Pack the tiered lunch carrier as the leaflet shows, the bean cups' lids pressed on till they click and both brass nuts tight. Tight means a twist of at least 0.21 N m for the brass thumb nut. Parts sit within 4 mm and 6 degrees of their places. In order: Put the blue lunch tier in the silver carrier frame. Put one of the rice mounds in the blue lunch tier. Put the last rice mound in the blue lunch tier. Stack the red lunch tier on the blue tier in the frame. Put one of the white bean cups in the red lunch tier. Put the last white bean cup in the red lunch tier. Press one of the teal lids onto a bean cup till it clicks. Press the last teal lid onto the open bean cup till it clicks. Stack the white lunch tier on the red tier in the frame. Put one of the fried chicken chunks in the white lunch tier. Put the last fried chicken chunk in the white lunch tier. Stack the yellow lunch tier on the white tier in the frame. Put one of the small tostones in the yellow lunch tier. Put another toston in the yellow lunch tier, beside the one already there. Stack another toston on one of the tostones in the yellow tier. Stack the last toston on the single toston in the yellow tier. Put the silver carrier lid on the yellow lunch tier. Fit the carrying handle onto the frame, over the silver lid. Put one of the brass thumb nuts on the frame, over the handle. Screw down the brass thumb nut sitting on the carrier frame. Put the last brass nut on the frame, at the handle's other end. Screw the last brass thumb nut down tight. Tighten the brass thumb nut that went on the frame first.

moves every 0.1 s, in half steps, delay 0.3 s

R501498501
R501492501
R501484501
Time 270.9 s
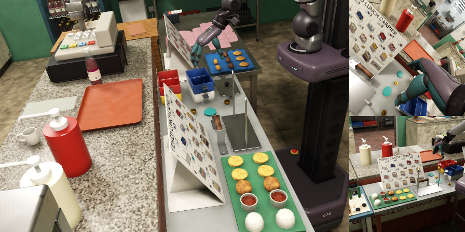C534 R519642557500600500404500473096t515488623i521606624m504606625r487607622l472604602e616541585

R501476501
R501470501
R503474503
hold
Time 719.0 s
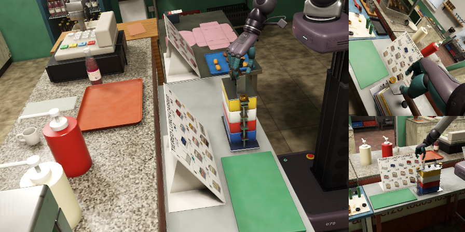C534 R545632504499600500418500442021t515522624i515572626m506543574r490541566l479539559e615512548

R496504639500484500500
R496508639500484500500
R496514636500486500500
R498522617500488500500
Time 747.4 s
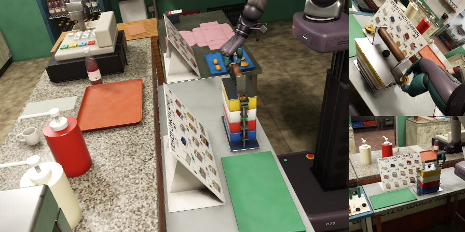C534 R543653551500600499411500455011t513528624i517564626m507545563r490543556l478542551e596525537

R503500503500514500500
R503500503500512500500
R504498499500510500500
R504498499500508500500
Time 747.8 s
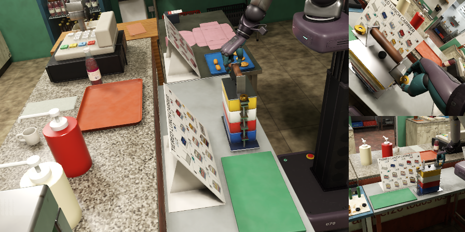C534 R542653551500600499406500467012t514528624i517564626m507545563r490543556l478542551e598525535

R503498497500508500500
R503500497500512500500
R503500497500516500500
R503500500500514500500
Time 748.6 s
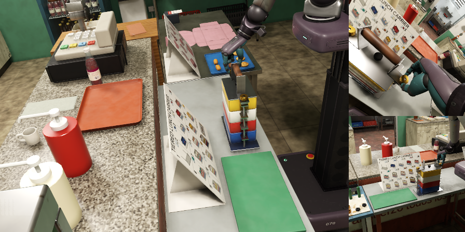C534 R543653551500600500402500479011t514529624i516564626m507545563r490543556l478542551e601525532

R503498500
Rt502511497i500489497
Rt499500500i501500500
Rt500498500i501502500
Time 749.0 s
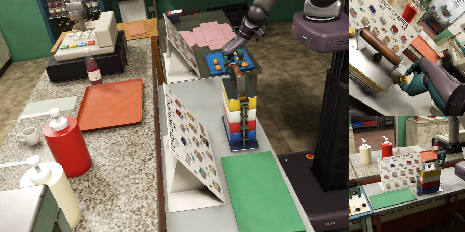C534 R543653551500600500402500481010t518529624i516564626m507545563r490543556l478542551e602525532

R501498501t501496500i501504500
Rt500493500i500507500m500499503r500499502l500499501
Rt499495500i499506499m500499506r500497503l501497503
Rt498497500i499503499m500500506r500498506l500499504
Ri499500500m500500506r500499504l500499503
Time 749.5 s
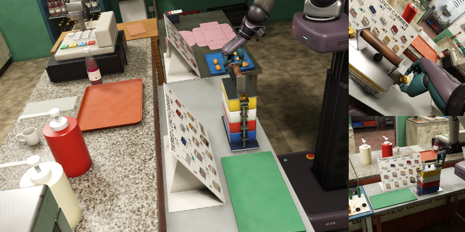C534 R543653551500600500402500481016t518526624i517568626m507544563r490543556l478542551e602525532

R503498503m500500505l501499506
Rt499500500m500500504r500500502
Rr500500502
Rr500500502
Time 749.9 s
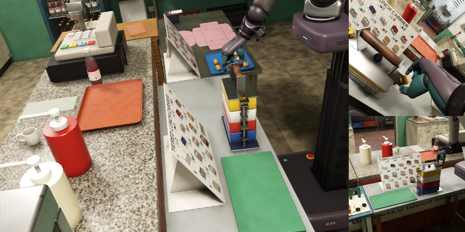C534 R543653551500600500402500481021t516522624i515572625m507544571r490540561l478540555e602525532

R501498501499498501500r500500502
R501500501499486501500r500500502e488498514
R503500503500474500500r500500502
R503500503500464500500
R503500503500460500500
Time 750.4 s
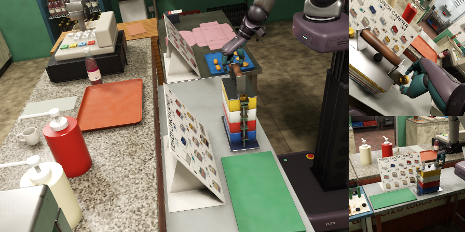C534 R543653551500600500402500481021t515521624i515572626m507544573r490540564l479539559e602525532

R503500503500458500500
R503500503500458500500
R503498503500458500500
R503498503499458501500
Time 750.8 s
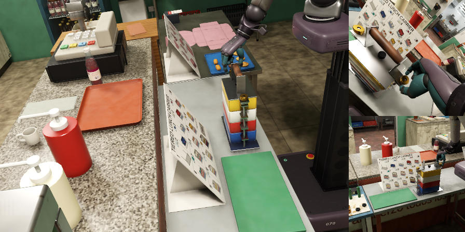C534 R543653551500600500406500465021t515521624i515572626m507544574r490540566l479539559e599525536

R503498503497458500500
R503498503499460499500t500505500i500494500
R503498503500470500500
R503498503i500494500
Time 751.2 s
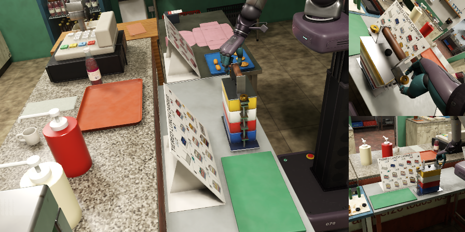C534 R543653551500600500417500444021t515521624i515572626m507544574r490540566l479539559e594525539

Rt500504500i500494500m499500501
R501500501t500504500i500498499
Rt500504500i500499499
R503498503t500504499i501492498
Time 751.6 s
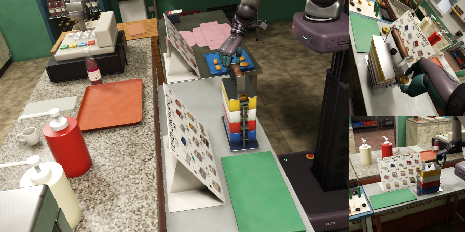C534 R543653551500600500429500430014t515526624i515567626m507544574r490540566l479539559e591526541

R501498501t501511497i502484496m500500497r500500498l500501498
Rt501519494i503477493r500500497l500500497
Rt502520493i504476492m500500497
R503498503t502521493m500500497r500500497l501500497
Rm500500497r500500497
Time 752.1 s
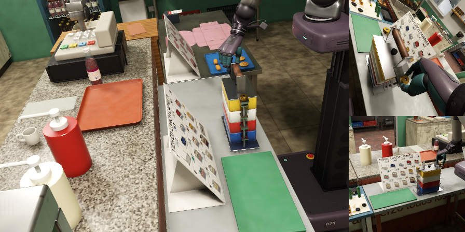C534 R543653551500600500429500429011t515528624i515565626m506544574r490540566l479539559e591526541

Rm500500497l501501498
R504500502m500500497r500500497l500500498
hold
Rm500500497r500501497l500500498
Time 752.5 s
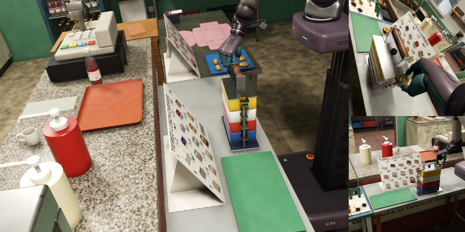C534 R542653551500600500429500429010t516529624i517564626m506544569r490540561l479539555e591526541

hold
Rm500500497l500501499
Rm500501498r499501499l500501499
hold
R503498503
R501498501499504499500t503521493r500501499l500501499
R501498501500510500500
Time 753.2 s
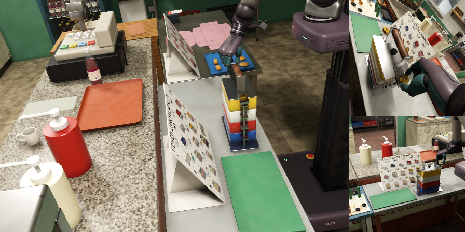C534 R542653551500600500429500429010t516529624i517564626m506545563r490542557l479541552e591526541

R503500503500516500500
R503500503500520500500
R503500503500524500500
R503500503500524500500
R503500503500524500500
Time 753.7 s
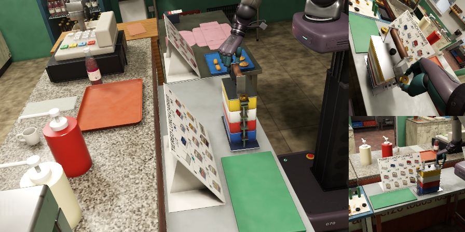C534 R542653551500600500426500432011t516529624i517563626m506545563r490542556l478542551e592526541

R503500503500524500500
R503500503500524500500t506521493
R503500503500524500500
R503498503500522500500t509521493
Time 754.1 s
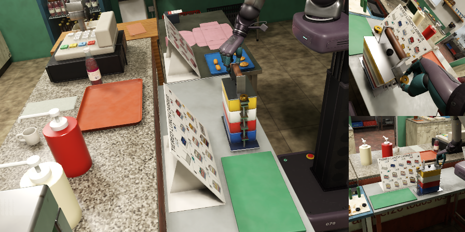C534 R542653551500600499418499442010t514529624i518563626m506545563r490542556l478542551e594525539

R501498504500518500500
R501500504500514500500
R501500504500510500500
R503500503500510500500t511521493
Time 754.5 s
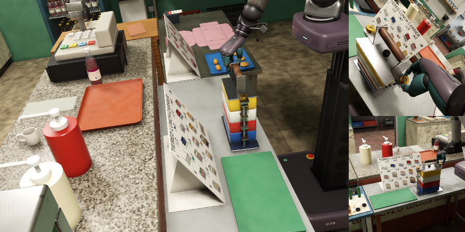C534 R543653551500600499412499453010t512529624i518563626m506545563r490542556l478542551e596525538

R503500503500508500500
R503500503500508500500
R503500503500508500500
R503500503501510499500t511522493i500478492
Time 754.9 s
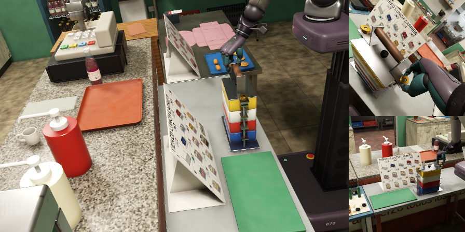C534 R542653551500600499409499459011t513528624i518563626m506545563r490542556l478542551e597525537

R503500503501510499500
R503498503500510500500
R503498506500510500500i504480493
R501500504500512500500
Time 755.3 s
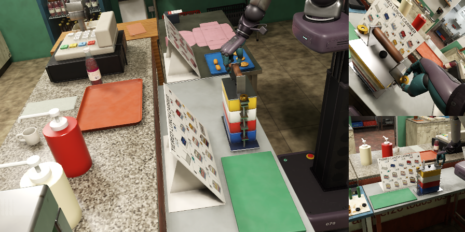C534 R542653551500600499407499463011t514528624i517563626m506545563r490542556l478542551e598525536

R503500503500516500500
R503500503500520500500i502479492
R503500503500522500500
R503500503500520500500
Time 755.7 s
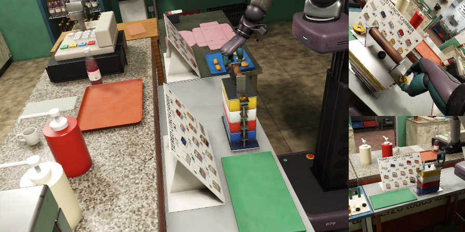C534 R542653551500600500405500468011t516528624i517564626m506545563r490542556l478542551e599525536

R503498503500514500500
hold
hold
Rt510522492
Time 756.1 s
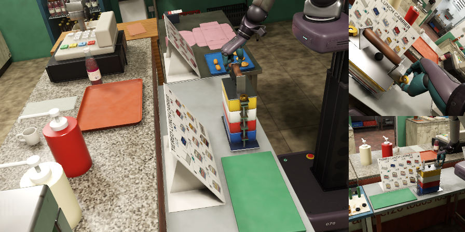C534 R542653551500600499403500477011t516528624i517563626m506545563r490542556l478542551e601525533

hold
hold
R501500501500506500500
R501500501500512500500
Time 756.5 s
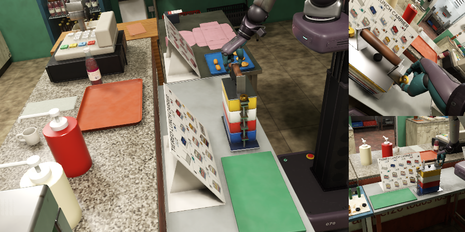C534 R542653551500600499402500480011t516528624i517563626m506545563r490542556l478542551e602525533

R501500501500516500500
R501498501500518500500
R501498501500518500500e518508475
R501498501500518500500
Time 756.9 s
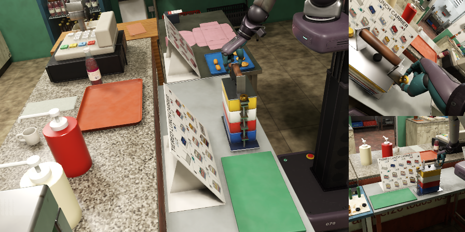C534 R542653551500600500402500482011t516528624i517563626m506545563r490542556l478542551e602525532

hold
hold
hold
hold
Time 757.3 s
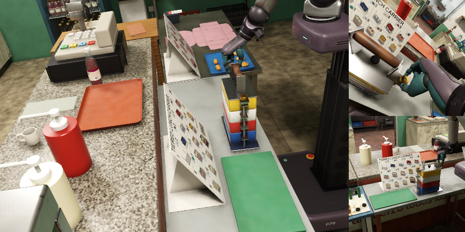C534 R542653551500600500400500491011t516528624i517563626m506545563r490542556l478542551e604526529

Rt508517495i501484495e505504490
Rt503506499i500495499
Rt500499500i500501500e508508485
Rt500497500i500503500
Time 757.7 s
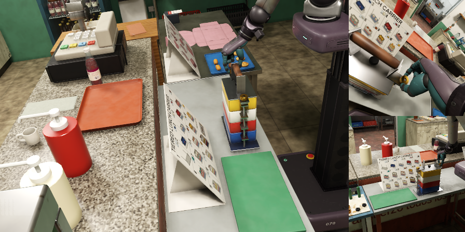C534 R542653551500600500400500494011t516528624i517563626m506545563r490542556l478542551e605526528

Rt501496500i500505500
R501498504t500494500i499509500m500499505r500500503l500499504
Rt500496500i499506500m500498507r500499504l500499503
Rt499499500m500499507r500500505l501498505
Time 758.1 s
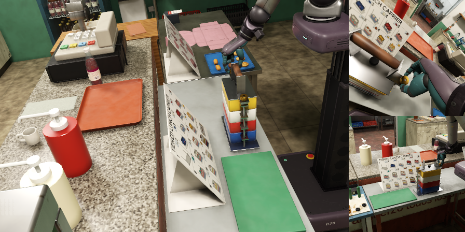C534 R542653551500600500400500494016t515525624i517566626m506545563r490542556l478542551e606527526

Ri499500499m500500506r500500504l500500503
Rr500500503l500500503
Rl500500503
Rm500500501r500500502l500500502
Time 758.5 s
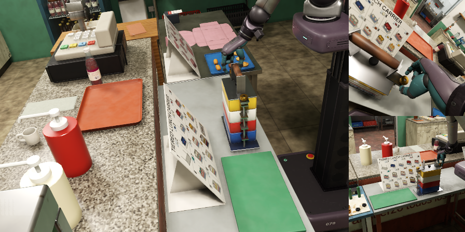C534 R542653551500600500400500494022t515521624i516572626m506543570r490542561l479540555e606527526

R503498503500494500500m500500501
R503500503500480500500r500500502l501500501
R503500503500468500500r500499501
R503500503500460500500
R501500501499458501500r500499501l500499501
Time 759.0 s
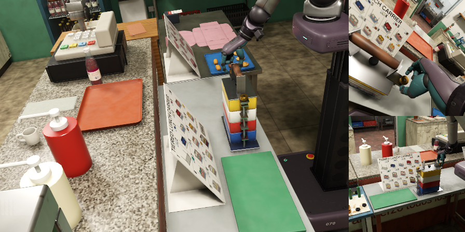C534 R542653551500600500400500494021t515521624i515572625m506543574r490542564l478540558e606527526

R503500500499456501500
R504500502500456500500
R503500503500456500500
R503498503499456499500
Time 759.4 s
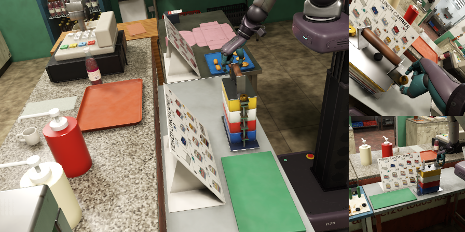C534 R542653551500600500403500475021t515521624i515572625m506543574r490541565l479540559e602527529

R503498503499456499500
R501498501499456499500
R503498503500458500500
R503498503499464501500t500505500i500496500
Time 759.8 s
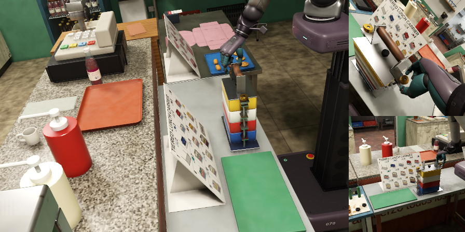C534 R542653551500600500412500452021t515521624i515572625m506543574r490540566l479539560e597528532

R503498503
Rt500505500i500496500
Rt500505500i500496500
Rt500504500i500496500
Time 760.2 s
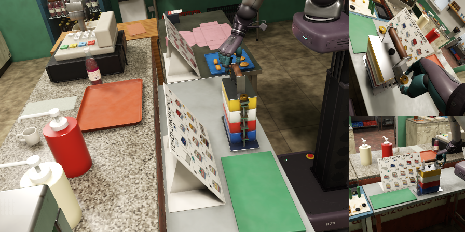C534 R542653551500600500426500433020t515522624i515572625m506543574r490540566l479539560e592529535

Rt500499500i500496500
Rt500502500i500499500
Rt501510497i501492498m500500499r500500499l500500499
Rt502519494i502485495m500500497r500500497l501500497
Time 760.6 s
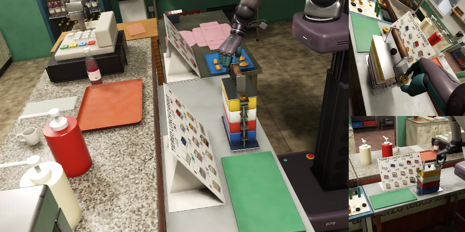C534 R542653551500600500429499429013t515526625i515567626m506543574r490540566l479539560e591529535

Rt502523492i502481493
Rt502521493m500500497r500500497l501501497
Rt503521493i503481494m500500497r500500497l501500497
Rm500500497l501500498
Rm500500497r500500497l500500498
hold
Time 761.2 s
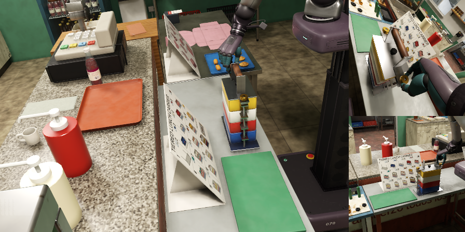C534 R542653551500600500429500429010t515529624i515565625m506543570r490540562l479539556e591530535

Rm500500497r500501497l500500498
hold
Rm500500497l500501498
Rm500501498r499501498
hold
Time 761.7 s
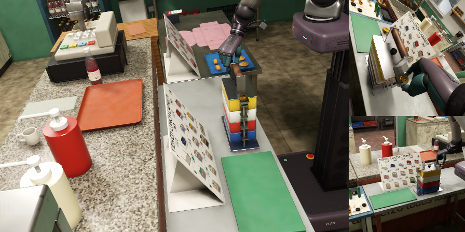C534 R542653551500600500429499429010t515529624i516565625m506543567r490541559l479539554e591530535

hold
R501498501500506500500m500501499r500502499l500501499
R503498503500514500500
R503498503500520500500
R503500503500524500500
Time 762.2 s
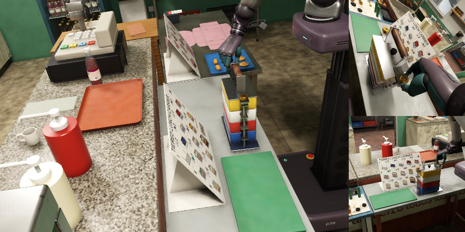C534 R542653551500600500429499429011t515529624i516565625m506544563r490542556l478540552e591530535

R501498501500524500500
R503498500500524500500t503519494i502483494
R503498500500524500500t504521493i502481493
R501498501500524500500i503482494
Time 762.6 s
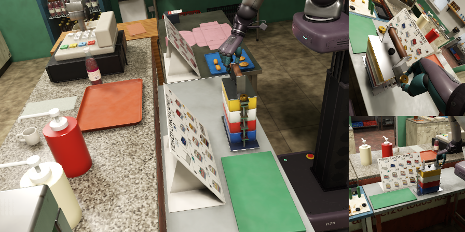C534 R542653551500600500423500436011t514529624i516565625m506545563r490543556l478541551e593529535

R501498501500524500500t506521493
R501498501500524500500
R503498500500524500500
R503498500500524500500
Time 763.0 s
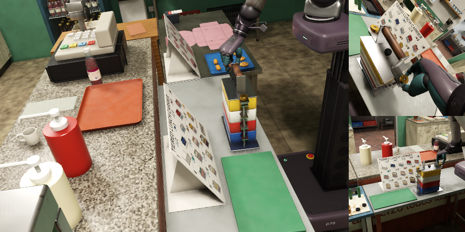C534 R542653551500600500415500447010t512530624i515564625m506545563r490543556l478541551e595528533

R503498500500524500500
R503498500500524500500t509521493
R503498500500524500500
R503498500500524500500
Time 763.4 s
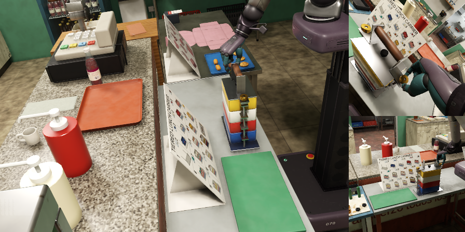C534 R542653551500600500409500458010t511530624i516564625m506545563r490543556l478541551e598528532

R503498500500524500500t511521493
R503498500500522500500
R503498500500518500500
Rt513521493
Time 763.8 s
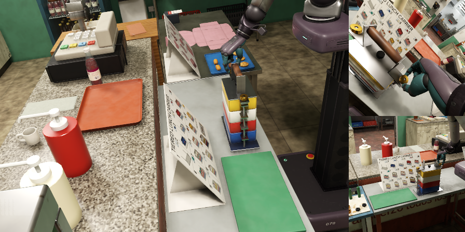C534 R542653551500600500404500471009t510530624i517564625m506545563r490543556l478541551e600527530

hold
hold
Rt514521493i501483494
hold
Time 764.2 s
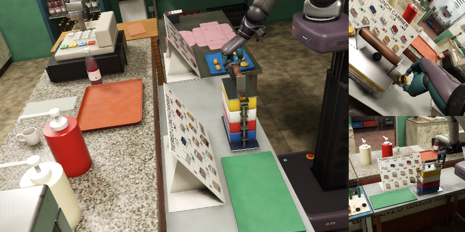C534 R542653552500600500402500480009t510531623i517564625m506545563r490543556l478541551e603527528

R501498499t508511498i501491498
R501496499t500501500i501500500
Rt500498500i501502500
R501498499t501496500i501504500
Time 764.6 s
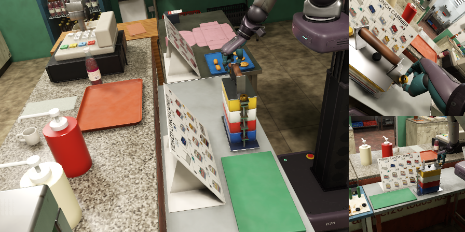C534 R542653552500600500402500481009t510530623i515564625m506545563r490543556l478541551e603527528

Rt503493500i500506500m500499503r500499502l500499501
Rt505493500i499506500m500499506r500496504l501498505
Rt505495500i499503500r500499505
Rt503499500m500500506r500499503
